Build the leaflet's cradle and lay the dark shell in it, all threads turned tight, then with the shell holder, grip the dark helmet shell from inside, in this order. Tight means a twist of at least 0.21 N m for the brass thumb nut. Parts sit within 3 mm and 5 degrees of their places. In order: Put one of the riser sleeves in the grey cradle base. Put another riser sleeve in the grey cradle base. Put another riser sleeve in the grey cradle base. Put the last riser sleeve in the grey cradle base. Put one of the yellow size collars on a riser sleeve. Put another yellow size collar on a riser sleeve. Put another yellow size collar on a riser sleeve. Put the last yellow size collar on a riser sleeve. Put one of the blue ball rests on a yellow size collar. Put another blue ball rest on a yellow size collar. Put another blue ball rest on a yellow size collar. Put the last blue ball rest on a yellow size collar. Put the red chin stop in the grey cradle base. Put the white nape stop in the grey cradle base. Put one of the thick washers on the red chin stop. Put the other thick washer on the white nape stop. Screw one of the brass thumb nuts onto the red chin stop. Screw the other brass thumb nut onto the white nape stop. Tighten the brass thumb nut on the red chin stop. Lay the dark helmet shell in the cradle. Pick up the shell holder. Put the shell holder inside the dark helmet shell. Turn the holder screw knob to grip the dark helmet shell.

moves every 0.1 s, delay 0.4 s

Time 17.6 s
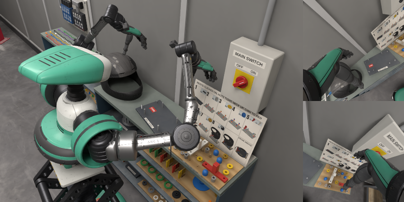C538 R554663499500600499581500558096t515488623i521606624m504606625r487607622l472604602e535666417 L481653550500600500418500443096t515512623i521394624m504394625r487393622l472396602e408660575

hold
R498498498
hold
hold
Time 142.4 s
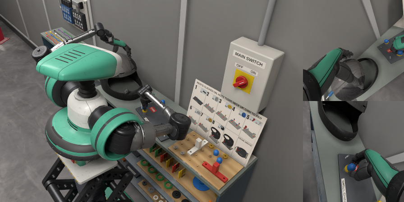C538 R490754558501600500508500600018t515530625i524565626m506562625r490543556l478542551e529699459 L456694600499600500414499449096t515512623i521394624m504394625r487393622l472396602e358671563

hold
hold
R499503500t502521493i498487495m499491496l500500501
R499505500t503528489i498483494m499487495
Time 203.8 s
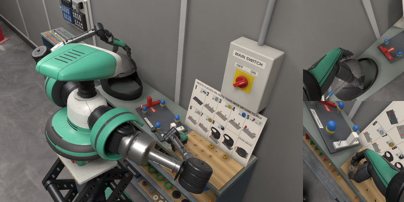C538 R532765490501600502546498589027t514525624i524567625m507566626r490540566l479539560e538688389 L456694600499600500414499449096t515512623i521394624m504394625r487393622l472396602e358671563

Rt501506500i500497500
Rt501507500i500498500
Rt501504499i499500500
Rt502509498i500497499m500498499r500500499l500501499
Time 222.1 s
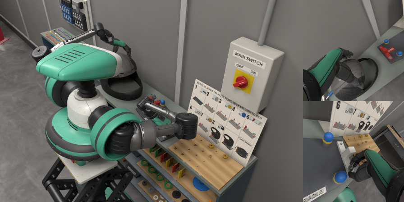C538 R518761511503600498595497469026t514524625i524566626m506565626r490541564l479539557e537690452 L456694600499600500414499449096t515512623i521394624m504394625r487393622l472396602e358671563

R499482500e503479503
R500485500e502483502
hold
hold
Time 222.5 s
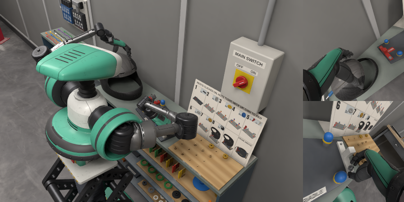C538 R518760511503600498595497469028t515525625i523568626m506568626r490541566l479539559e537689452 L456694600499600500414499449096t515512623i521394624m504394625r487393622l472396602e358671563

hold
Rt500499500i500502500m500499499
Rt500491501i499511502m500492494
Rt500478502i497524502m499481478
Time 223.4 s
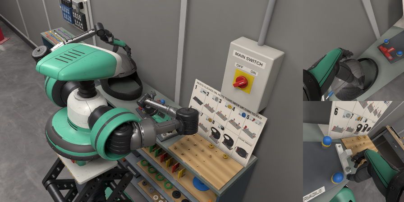C538 R518756511503600498595497469050t515505627i521592628m505549603r490541566l479539559e537684453 L456694600499600500414499449096t515512623i521394624m504394625r487393622l472396602e358671563

hold
R503497497499496500500t500505501i499494501
R510493493497488501500t500511501i500489501m500500499
R516491488496483501500t500512501i500488501
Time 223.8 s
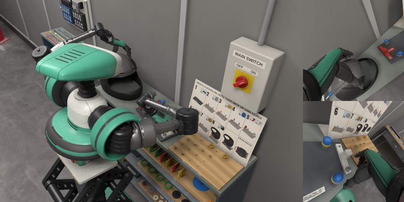C538 R518756511503600498595497469071t515488623i516605624m506544576r490541566l479539559e537684453 L456694600499600500414499449096t515512623i521394624m504394625r487393622l472396602e358671563

R519494485495481501500t500513500i500488500
R520497485495481501500t500512500i500487500
R521498486495480501500t500513500i500487500
R521499487495480500500t500513500i500487500e508485473
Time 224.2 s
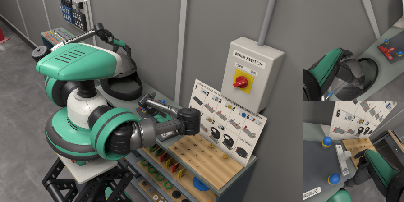C538 R522754508502600495598497483056t515498624i515595625m506544574r490541566l479539559e540681448 L456694600499600500414499449096t515512623i521394624m504394625r487393622l472396602e358671563

R522499488495481500500t500511500i500489500e507485473
R522499489496481499500t500509500i500495500e505488473
R523499489496481499500t500502500i500497500e504489471
R523500490495481499500t500502500
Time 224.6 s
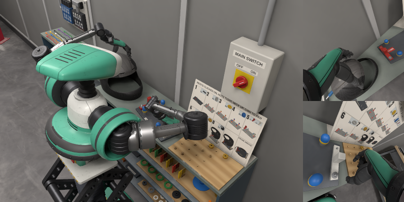C538 R530753502504599489599498512033t515513624i515579625m506544574r490541566l479539559e544676436 L456694600499600500414499449096t515512623i521394624m504394625r487393622l472396602e358671563

R523500491495481498500i500496500
R524500492496481498500t500506499i500492499m500500497r500500497l500500498
R524500493496481498500t500502500i500499500m499500500r500499500l500500501
R524499494496480497500t499500500i500503500m500500501l500500501
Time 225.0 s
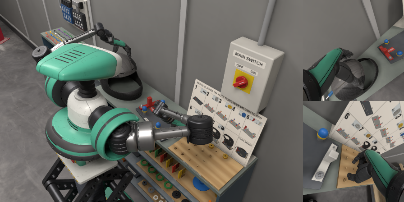C538 R540753498508598483592499539023t515520624i515572625m506544574r490541566l479539559e546671425 L456694600499600500414499449096t515512623i521394624m504394625r487393622l472396602e358671563

R524499494497480497500t500498500r500500502
R525500495497481497500e497503476
R525500495497481496500e497503477
R524501496497481496500e497501480
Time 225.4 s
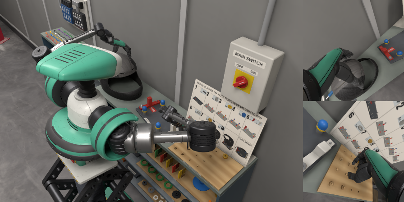C538 R550753495517597481578499563018t515523624i516570625m506544574r490540565l479539559e546669414 L456694600499600500414499449096t515512623i521394624m504394625r487393622l472396602e358671563

R524501496497481496500e496506480
R525500497497481496500e496506482
R525502496498481496500
R524504497498480496500
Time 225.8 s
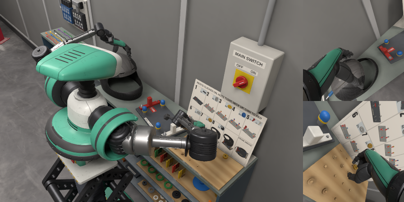C538 R561754493527595482557500582021t515522624i516572625m506544574r490540566l479539560e545670405 L456694600499600500414499449096t515512623i521394624m504394625r487393622l472396602e358672563

R524504497499480495500e496506487
R522508497499481495500
R518513497499483495500
R511512498500487496500
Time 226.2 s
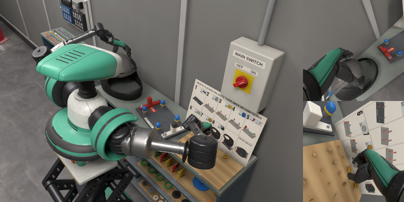C538 R571754492536592487532501595021t515522624i516572625m506544574r490540566l479539560e543671399 L456694600499600500414499449096t515512623i521394624m504394625r487393622l472396602e358672563

R505507499500493498500e499505497
hold
hold
hold
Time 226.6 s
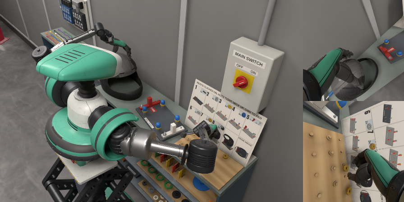C538 R579759492544590496509501600021t515522624i516572625m506544574r490540566l479539560e543673397 L456694600499600500414499449096t515512623i521394624m504394625r487393622l472396602e358671563

hold
hold
hold
hold
hold
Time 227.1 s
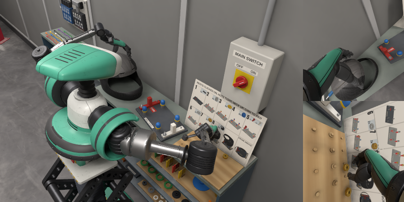C538 R580759492545589497507500600021t515522624i516572625m506544574r490540566l479539560e543674397 L456694600499600500414499449096t515512623i521394624m504394625r487393622l472396602e358671563

R500505501500500501500
R501511501500500502500
R501513501
R501511500
R500509500
R500507499
hold
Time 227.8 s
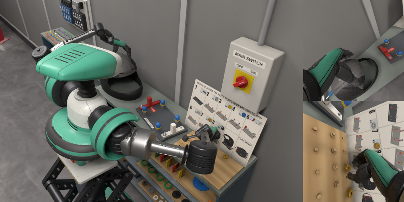C538 R580763492543590496507501600021t515522624i516572625m506544574r490540566l479539560e543675398 L456694600499600500414499449096t515512623i521394624m504394625r487393622l472396602e358671563

R499501500
hold
R500500500
Rt500502500i500498500
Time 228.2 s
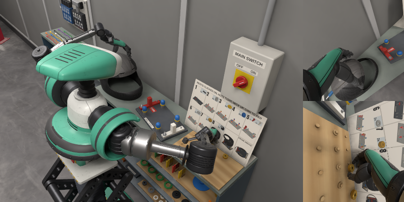C538 R580765492543590497507501600021t515522624i516572625m506544574r490540566l479539560e543677399 L456694600499600500414499449096t515512623i521394624m504394625r487393622l472396602e358671563

Rt500505500i500496500
hold
Rt500504500i500496500
Rt500503500i500496500
Rt500503500
Rt500498500i500496500
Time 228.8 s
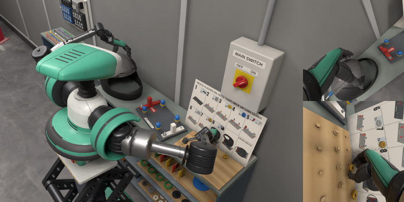C538 R580766492543590497507501600015t515526624i516569625m506544574r490540566l479539560e543677399 L456694600499600500414499449096t515512623i521394624m504394625r487393622l472396602e358671563

Rt500503499i500497499
Rt501509498i501491498m500500497r500500498l500500498
Rt501516496i501487496r500500497l501500497
R500499500i502487496m500500497
R500495500t501516496i502486496m500500497r500500497l501501497
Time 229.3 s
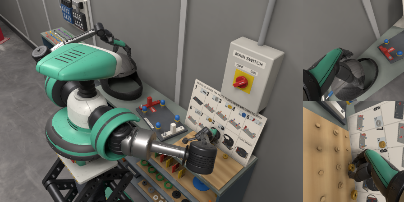C538 R580766492543590497507501600014t515526624i516566626m506544574r490540566l479539560e543677399 L456694600499600500414499449096t515512623i521394624m504394625r487393622l472396602e358671563

R499489500t501515496m500500497r500500497
R499483500m500500497l500500498
R498477501i502485495m500500497r500500497l500500498
R492469506499501500500
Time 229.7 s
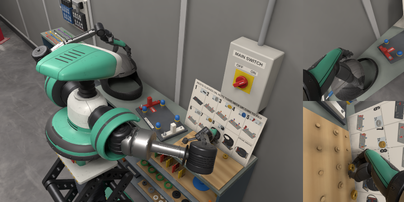C538 R580765492543590497507501600011t516528624i516565625m507544571r490540563l479539557e543677399 L456694600499600500414499449096t515512623i521394624m504394625r487393622l472396602e358671563

R484464513m500500497r500501497l500501498e500485501
R473470524500501500500e503488511
R464480532500501500500m500500497r499501498l500501498e506493522
R458490536500502500500e508497531
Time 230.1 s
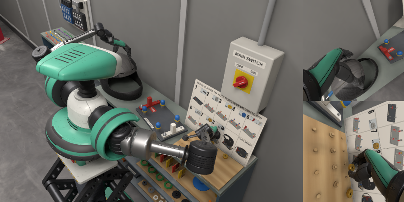C538 R579758492543590497507501600010t516529624i515565625m507544567r491540560l479540554e543673397 L456694600499600500414499449096t515512623i521394624m504394625r487393622l472396602e358671563

R456495537
R455499538500501500500t500515496m500501499r500501499l500501499
R455499538500501500500
R456500537e500502548
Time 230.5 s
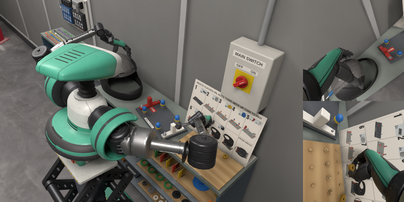C538 R567747503543590496509501600010t516529624i515565625m507544564r490541557l478541552e545669404 L456694600499600500414499449096t515512623i521394624m504394625r487393622l472396602e358672563

R456500537500502500500e497502549
R456499538e493503551
R455501537500501500500e490506550
R455499537501501500500e486505550
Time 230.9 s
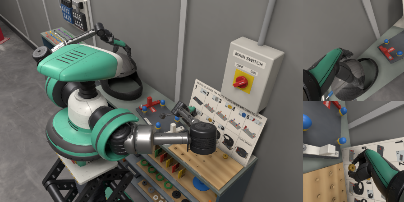C538 R549747518543590494511501599011t515529624i515565625m507545563r490542556l478542551e546671422 L456694600499600500414499449096t515512623i521394624m504394625r487393622l472396602e359672563

R456499537e483506548
R456499537500501500500e478507549
R456499537500501500500e474507547
R455499537500501500500e471507545
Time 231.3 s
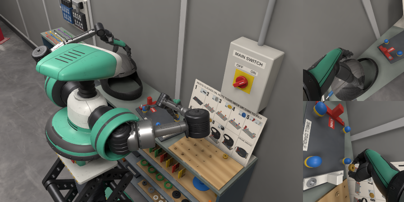C538 R530747534543590493513501599011t515529624i515565625m507545563r490542556l478542551e542672444 L456694600499600500414499449096t515512623i521394624m504394625r487393622l472396602e358671563

R455499537501501500500e467508543
R456500537501501500500e465516539
R457500537501501500500e462528533
R460505533500501500500e461538527
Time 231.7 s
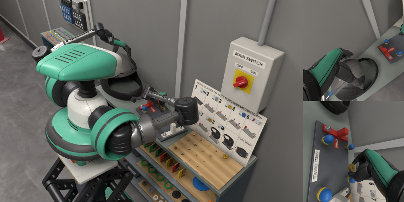C538 R512746549543590493515501599011t515529624i515565625m507545563r490542556l478542551e532675463 L456694600499600500414499449096t515512623i521394624m504394625r487393622l472396602e358671563

R466508528e462538520
R476513519501501500500e469533512
R486515512e478524506
R495511505501500499500e489514502
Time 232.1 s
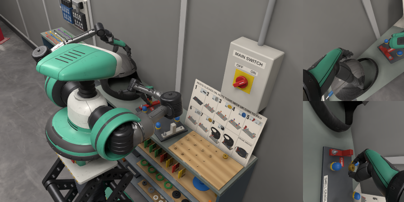C538 R494747565543590492516501599011t515529624i515565625m507545563r490542556l478542551e516685478 L456694600499600500414499449096t515512623i521394624m504394625r487393622l472396602e358671563

hold
hold
hold
hold
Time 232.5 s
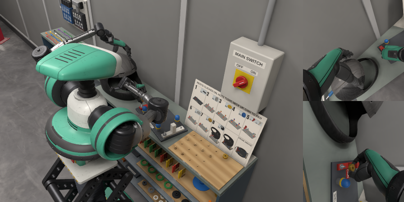C538 R484752572543590491518501598011t515529624i515565625m507545563r490542556l478542551e506696481 L456694600499600500414499449096t515512623i521394624m504394625r487393622l472396602e358671563

hold
hold
hold
hold
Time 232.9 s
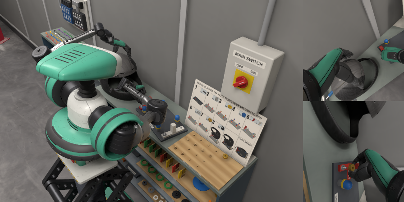C538 R484752572543590492518501598011t515529624i515565625m507545563r490542556l478542551e506696481 L456694600499600500414499449096t515512623i521394624m504394625r487393622l472396602e358671563

R500504499
R500508499e498509498
R500508499e497512497
R500505500e497510498
R501503500
R500503500
R500504499
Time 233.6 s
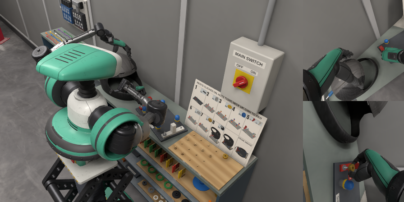C538 R484755572543590492518501598011t515529624i515565625m507545563r490542556l478542551e505699480 L456694600499600500414499449096t515512623i521394624m504394625r487393622l472396602e358671563

R499504499
R500502500
hold
hold
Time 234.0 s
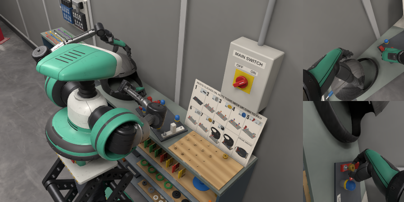C538 R485756572543590492518501598011t515529624i515565625m507545563r490542556l478542551e505700480 L456694600499600500414499449096t515512623i521394624m504394625r487393622l472396602e358671563

hold
R500501499
R500503499e497507498
R500505500e496510497
